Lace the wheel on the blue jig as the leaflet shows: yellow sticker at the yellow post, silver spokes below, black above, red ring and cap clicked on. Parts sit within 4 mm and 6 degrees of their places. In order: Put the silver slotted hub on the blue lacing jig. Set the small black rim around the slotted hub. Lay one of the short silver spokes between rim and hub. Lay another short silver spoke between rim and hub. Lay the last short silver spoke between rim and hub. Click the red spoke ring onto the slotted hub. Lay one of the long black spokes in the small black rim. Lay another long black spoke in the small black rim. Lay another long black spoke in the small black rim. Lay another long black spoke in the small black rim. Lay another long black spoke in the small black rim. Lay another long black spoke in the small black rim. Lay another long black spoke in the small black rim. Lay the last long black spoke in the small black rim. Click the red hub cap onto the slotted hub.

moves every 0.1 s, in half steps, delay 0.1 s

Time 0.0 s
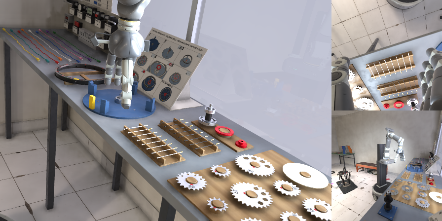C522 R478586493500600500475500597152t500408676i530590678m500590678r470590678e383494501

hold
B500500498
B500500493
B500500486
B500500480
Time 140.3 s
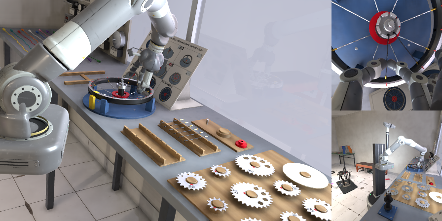C522 R490617593478597512481483597000t500488676i530605671m500509678r470610669e480516495

hold
Rt500503499m500495498r500503498
Rt500501500m500498500r500501499
Rt500499500m500501500r500501500
Rt500498500m500502500r500499501
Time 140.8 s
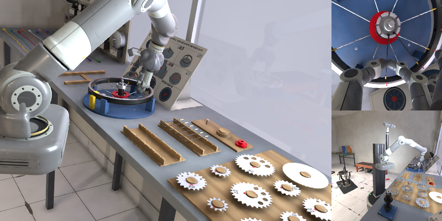C522 R490617593478597512481483597000t500488676i530605671m500510678r470611668e480516495

Rt500496500m500503500
hold
Rt500498500i500505497m500502500r500503498
Ri500512493r500509493
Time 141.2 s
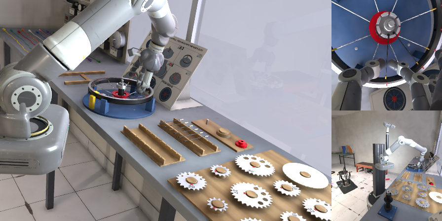C522 R490617593478597512481483597004t500485676i530605671m500512679r470610669e480516495

R500496500i500513491
R500484500501498498500i500512491
R501466498i500505495r500505496
R508444486499494497500i500505496r500505496
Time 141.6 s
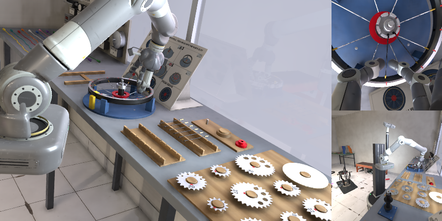C522 R490615593478597513480483597006t500484676i530617664m500513678r470615665e480516495

R523434471500490496500i500505496r500505496
R546452443501488494500r500505495e497478455
R567476420501486494500i500505496r500505495
R577494406500488496500r500505496
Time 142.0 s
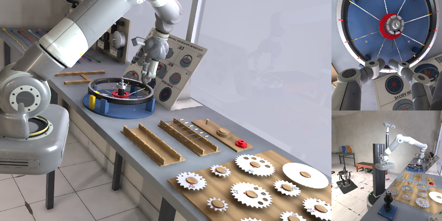C522 R495604586481597512473483595006t500484676i530622660m500513679r470621661e477511488

R577498406498488495500r500503497
R577502406499488493500r500505496
R577504406501488494500r500502498
R577508405500488496500
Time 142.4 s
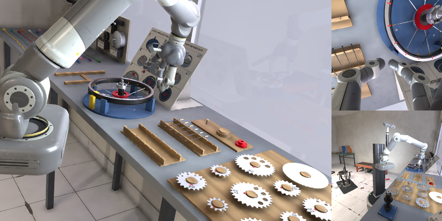C522 R512603566485598510463485592006t500484676i530624657m500513679r470623658e478507475

R575516406498488495500
R573524409499488493500
R573528409501488494500
R573530409501488494500
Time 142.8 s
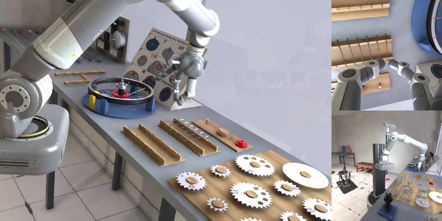C522 R529606545488599510454486588006t500484676i530624657m500513679r470624657e479506465

R572534413501488494500
R559546427501488494500
R546558443501488494500e529524469
R526564470500492496500
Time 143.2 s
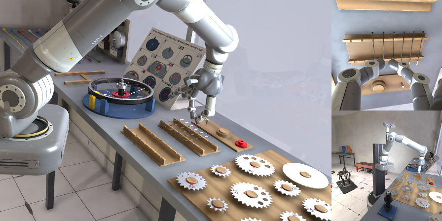C522 R544614526491599510445487583006t500484676i530624657m500513679r470624657e484509456

R508562491502496496500
R500548500
R497528501
R500512500
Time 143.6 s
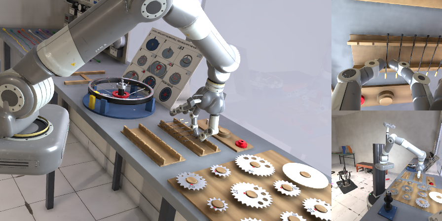C522 R547627522493599510441488580006t500484676i530624657m500513679r470624657e489514454

R500504500
hold
hold
Rt500505500m500495500
Rt500506500m500494500
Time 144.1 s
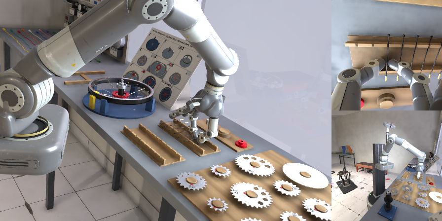C522 R547629522493599510441488580006t500484676i530624657m500513679r470624657e490515454

Rm500494500
Rt500502499m500496498
Rt500503498i500496503m500493496r500494505
Ri500493506r500493506
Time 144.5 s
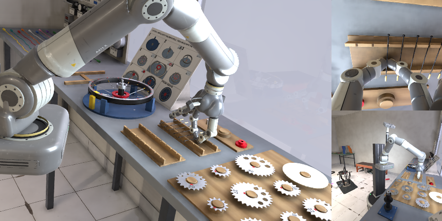C522 R547629522493599510441488580000t500488677i530624657m500510679r470624657e490515454

Rt500505498i500493506m500493497r500492506
Ri500492506m500493498r500492506
R500498500i500493505r500492506
R500486500i500494504r500492505
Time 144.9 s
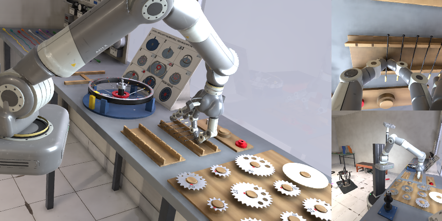C522 R547629522493599510441488580000t500488676i530617664m500509678r470616664e490515454

R500468500499502502500i500493504r500493505
R497444503498512504500
R489426511498522504500i500495503r500497502
R462428534498534506500
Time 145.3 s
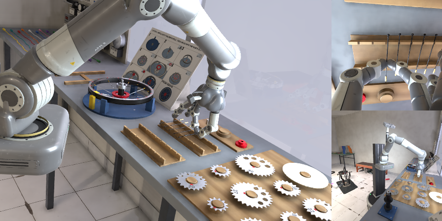C522 R547622523492599510445487582000t500488676i530608669m500509679r470607670e487512454

R436440560496542509500
R423456574498542510500
R418464576500542511500
R419468574500540511500
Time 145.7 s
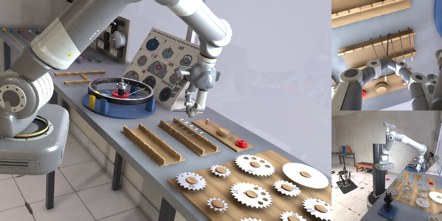C522 R535609534490599511472487595000t500488676i530606671m500509679r470605671e478505460

R419474574501538509500
R421484573502538510500
R423490569502538510500
R425496568503536508500
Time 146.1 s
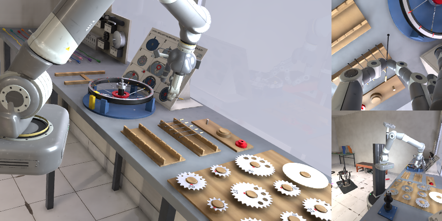C522 R517603551487598515503486599000t500488676i530606671m500509679r470605671e470500467

R425500568504534506500
R424502566506534507500
R424502566506536507500
R424502566505536509500
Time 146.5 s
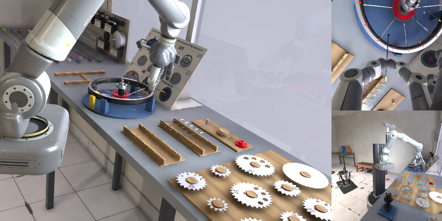C522 R500603566487597520530484594000t500488676i530606671m500509679r470605671e464498472

R430506562508532512500
R454528541514524523500
R481546520521514533500e568532483
R502546505518506525500e568532479
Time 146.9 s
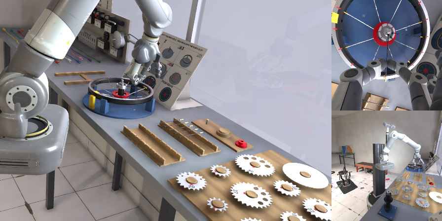C522 R486606579483594529553485583000t500488676i530606671m500509679r470605671e463498477

R508534497510502513500e540522489
R502516496e517510496
Re506502496
hold
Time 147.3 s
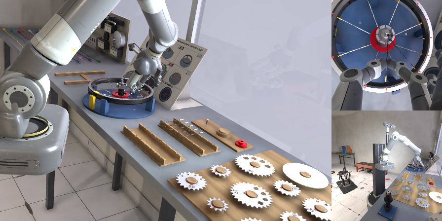C522 R486613580472589537558485580000t500488676i530606671m500509679r470605671e472503474

hold
R503502499498498495500
R505506498497498492500
R505508498496500490500
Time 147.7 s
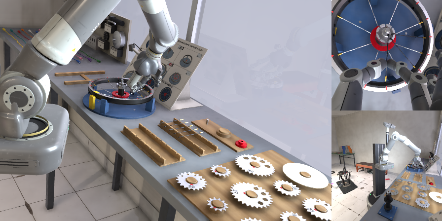C522 R486613579473589536557484581000t500488676i530606671m500509679r470605671e472503475

R506508496492500488500
R503508497490500487500
R501506498491500485500
R498506499492500483500
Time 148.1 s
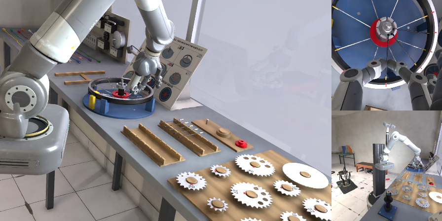C522 R487615579481593532556484582000t500488676i530606671m500509679r470605671e469501478

R497504501491500485500
R499504502492500488500
R499504502494500489500
hold
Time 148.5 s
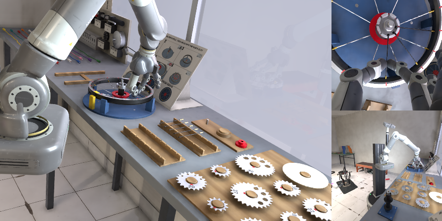C522 R487617579491596526554483583000t500488676i530606671m500509679r470605671e464500481

hold
hold
Rt500502499m500496498
Rt500499500m500499500
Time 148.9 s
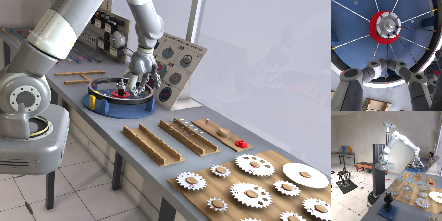C522 R487617579493597524553483583000t500488676i530606671m500509679r470605671e462499482

Rt500498500m500502500
Rt500497500m500503500
Rt500496500m500504500
hold
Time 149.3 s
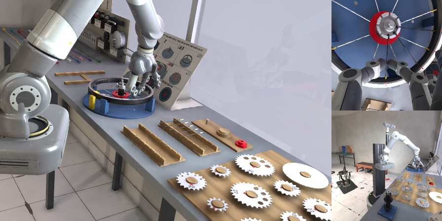C522 R487617579493597524553483583002t500486676i530606671m500511679r470605671e462499482

Rt500499500i500509494r500509494
Ri500513491r500514490
R500490500i500514490m500500499r500515489
R500476500500498500500i500510492r500511492
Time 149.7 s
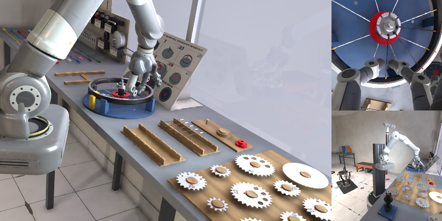C522 R487617579493597524553483583007t500484676i530615665m500514679r470615664e462499482

R507456494499488497500i500507495r500507495
R518438484497474497500i500504497
R539442464495462496500i500502498r500501499
R566466441495456496500i500501499
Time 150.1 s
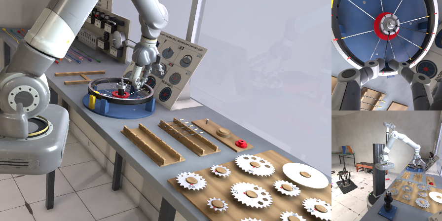C522 R490606576492597522541483590006t500484676i530624658m500514678r470623658e460497479

R586486426495456496500r500502498
R591498419496456494500
R590504421496458494500r500503497
R587510422496460494500
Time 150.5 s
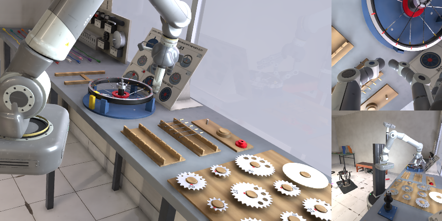C522 R508603560490598517508484598006t500484676i530625657m500514678r470622659e465498472

R589516423497458492500
R586524421497458492500
R585530423497458492500
R583536427499460493500
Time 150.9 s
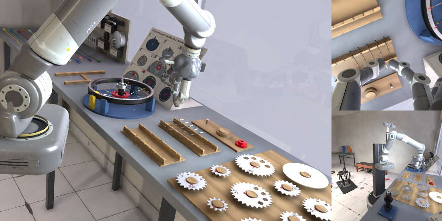C522 R527607543491599512475486596006t500484676i530625657m500514678r470622659e473501465

R574544434501460494500
R558556446501460492500
R538564466501468494500
R517566485500480496500
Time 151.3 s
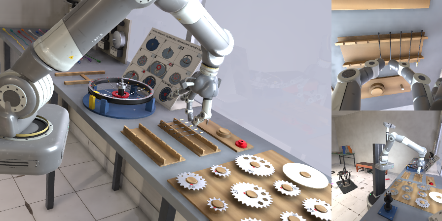C522 R542618529492599510447487584006t500484676i530625657m500514678r470622659e482508459

R503556497
R497536501499498497500
R497518501
hold
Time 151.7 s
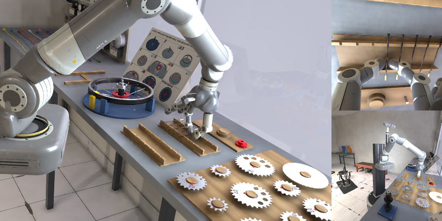C522 R543629528493599509441488580006t500484676i530625657m500514678r470622659e488513459

hold
hold
R500500500t500506500m500495500r500502498
R500502500
Rm500495500
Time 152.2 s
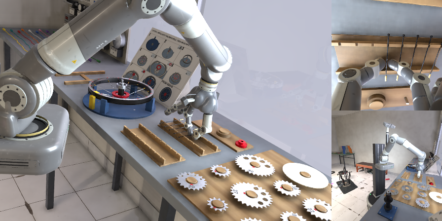C522 R543629528493599509441488580002t500486676i530625657m500512678r470622660e488513459

Rt500502499m500498499
Rt500503498i500495505m500494497r500500499
Ri500493506r500497502
Rt500504498i500493506m500493497r500496503
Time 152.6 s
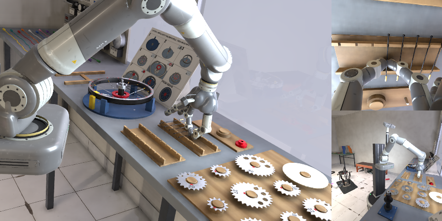C522 R543629528493599509441488580000t500488676i530623659m500510678r470619662e488513459

Ri500492506m500494498r500498502
R500492500i500493506
R500476500i500493505r500501499e493494491
R495450502499514502500
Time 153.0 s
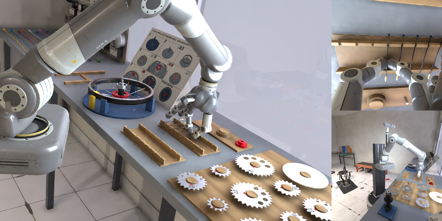C522 R543628528493599509441488580000t500488676i530614666m500510678r470614666e488513459

R489426506500538504500
R466420523499558508500i500498501r500497502
R432434543498572510500
R408450559500578511500i500497501r500496502
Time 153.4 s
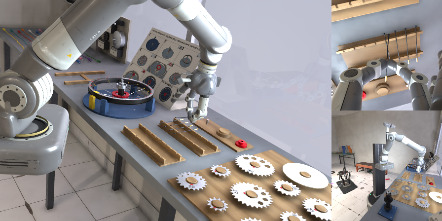C522 R538613532493599512471487595000t500488676i530609669m500510678r470613667e480506460

R397458563502578512500i500497502r500497502
R400466562504574510500r500497502
R402474563505572509500i500498501r500496502
R403484561505570509500
